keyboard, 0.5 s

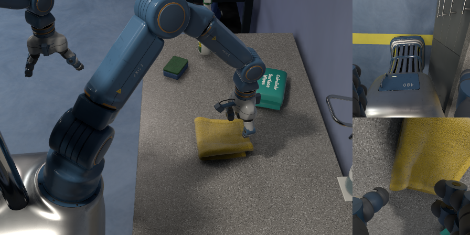R 184 917 888, 0 100 0, -31 0 95, 53, tips 0 -39 116, 15 37 117, -15 37 117. L -364 776 986, 0 100 0, 100 0 10, 115, tips 0 72 116, 15 -71 117, -15 -71 117. Camera 1036, -1 71 71, 100 1 0

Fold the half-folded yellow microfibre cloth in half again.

R> a3 f18 s18 e11
